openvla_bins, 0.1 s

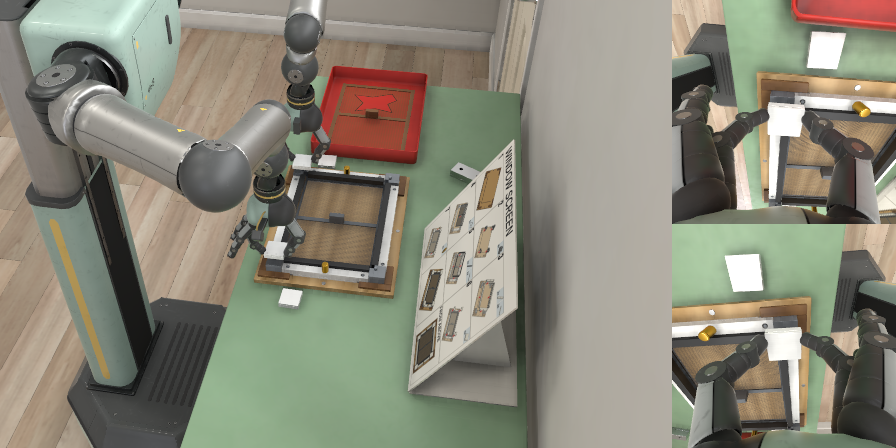R -122 49 1551, 0 72 69, -99 -10 11, 34, tips 0 -27 144, 23 82 144, 0 25 146, -23 87 141. L -76 -154 1763, -1 72 70, 99 12 -11, 34, tips 0 29 145, 23 -80 144, 0 -23 146, -23 -89 140. Base. Camera 2025, 0 -72 -69

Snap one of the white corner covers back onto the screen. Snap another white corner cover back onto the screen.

128 129 130 131 127 128 39 128 128 128 128 128 128 128 128 128 128 127 128 128 129 129 126 128 128 39 128 128 128 128 128 128 128 128 128 128 128 128 128 128 128
